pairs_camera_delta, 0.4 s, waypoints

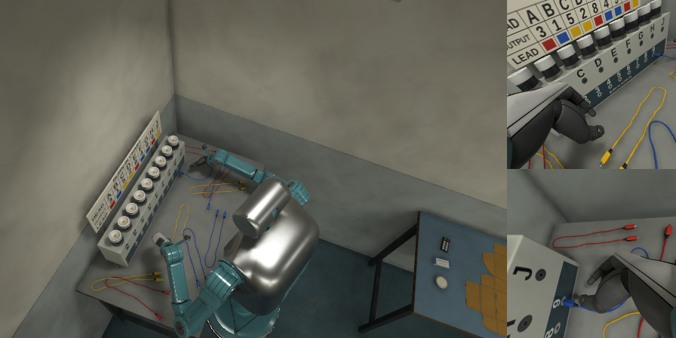R -330 -20 1926, -90 37 24, 16 -22 96, 13, tips 15 27 124, 15 68 125, 7 43 70. L -406 331 1633, -1 26 96, 85 51 -13, 12, tips 15 -28 124, 15 -66 125, 6 -44 74. Base. Camera 1726, 14 -54 -83

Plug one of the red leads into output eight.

R: position x=+48 y=-36 z=+24 rotation rx=+12.3 ry=+9.1 rz=-20.9 grip=-1 thumb thumb_x=+0 thumb_y=-1 thumb_z=+0 index index_x=+0 index_y=-2 index_z=+0 middle middle_x=+0 middle_y=+0 middle_z=+4 | L: position x=+0 y=+0 z=+0 thumb thumb_x=+0 thumb_y=+0 thumb_z=+0 index index_x=-1 index_y=+0 index_z=+0 middle middle_x=+0 middle_y=+0 middle_z=+0 | base forward=+0 left=+0 turn_left=+0.0
